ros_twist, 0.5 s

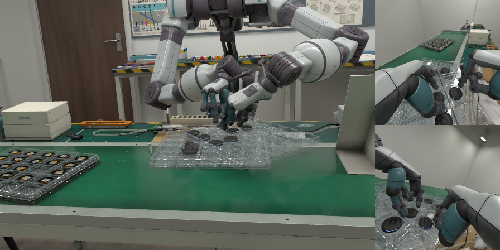R 673 129 78, 44 11 -89, 84 -41 36, 0, tips 30 55 100, 26 60 154, 8 54 93. L 726 207 77, -30 -36 -88, -77 64 0, 23, tips 22 -28 153, 22 -90 154, 9 -54 86. Base. Camera 1962 519 441, -90 -35 -27, -34 94 -6

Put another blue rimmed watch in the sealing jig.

right_twist: {linear: {x: 0.001, y: 0.000, z: 0.000}, angular: {x: 0.00, y: 0.00, z: 0.00}}
right_gripper: {position: 0.000}
right_thumb: {thumb_x: 0.000, thumb_y: 0.000, thumb_z: 0.000}
right_index: {index_x: 0.000, index_y: 0.000, index_z: 0.000}
right_middle: {middle_x: 0.000, middle_y: 0.000, middle_z: 0.000}
left_twist: {linear: {x: 0.000, y: 0.000, z: 0.000}, angular: {x: 0.00, y: 0.00, z: 0.00}}
left_gripper: {position: 0.025}
left_thumb: {thumb_x: 0.000, thumb_y: 0.005, thumb_z: 0.000}
left_index: {index_x: 0.000, index_y: -0.002, index_z: 0.000}
left_middle: {middle_x: 0.000, middle_y: 0.000, middle_z: 0.009}
cmd_vel: {linear: {x: 0.000, y: 0.000}, angular: {z: 0.000}}
